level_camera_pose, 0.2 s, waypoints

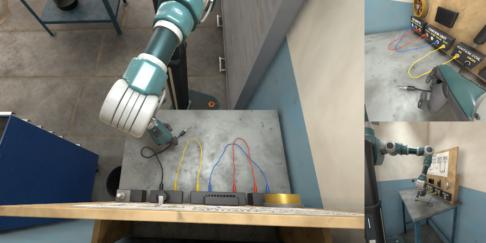R -83 824 267, 32 91 25, 49 7 -87, 13, tips 17 27 106, 17 67 108, 6 43 74, -10 40 66, -22 39 59. Base. Camera 1705, -5 93 37, 100 5 0
R479706317532591525549507413013t500500500i500500500m500500500r500500500l500500500 B500500500

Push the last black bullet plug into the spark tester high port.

R481710320527593525564502423013t501500500r500500499l500500499
